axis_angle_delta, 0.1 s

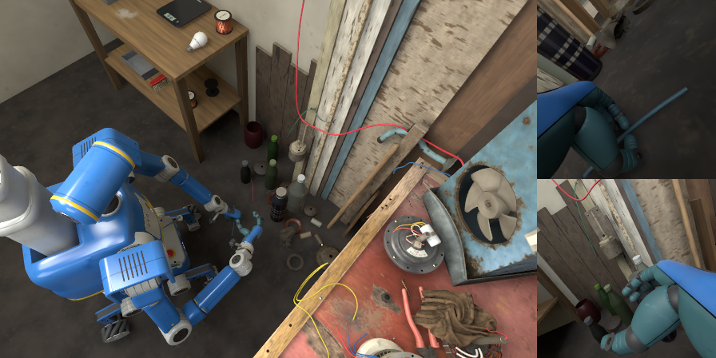R 478 -63 389, 0 94 -34, 100 0 0, 64, tips 15 7 124, 21 87 125, 4 87 125. L 463 97 -4, 0 0 -100, -90 43 0, 5, tips 17 -29 106, 19 -55 108, 6 -43 75. Base. Camera 296 -557 1740, 23 41 -88, 91 -42 4

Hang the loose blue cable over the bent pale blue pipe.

right position: 0.0 0.0 0.0; thumb: 0.0 0.0 0.0; index: 0.0 0.0 0.0; middle: 0.0 0.0 0.0
left position: -0.1 0.0 -0.1; gripper: 0.3; thumb: 0.0 0.1 0.0; index: 0.1 0.5 -0.1; middle: 0.0 -0.1 0.0
base: 0.0 0.0 0.0
